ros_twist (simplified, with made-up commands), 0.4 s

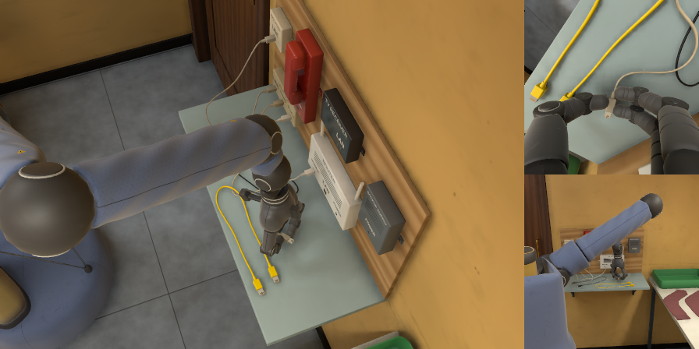R 385 -832 22, 3 -11 -99, 97 23 1, 6, tips 0 -16 159, 15 13 160, -15 13 161. Base. Camera -102 -1177 1238, 41 34 -85, 64 -77 0

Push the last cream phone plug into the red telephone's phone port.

twist: {linear: {x: -0.001, y: 0.000, z: -0.035}, angular: {x: 0.00, y: 0.00, z: 0.00}}
gripper: {position: 0.000}
thumb: {thumb_x: 0.000, thumb_y: -0.004, thumb_z: 0.003}
index: {index_x: 0.000, index_y: 0.003, index_z: 0.001}
middle: {middle_x: 0.000, middle_y: 0.005, middle_z: 0.002}
cmd_vel: {linear: {x: 0.000, y: 0.000}, angular: {z: 0.000}}
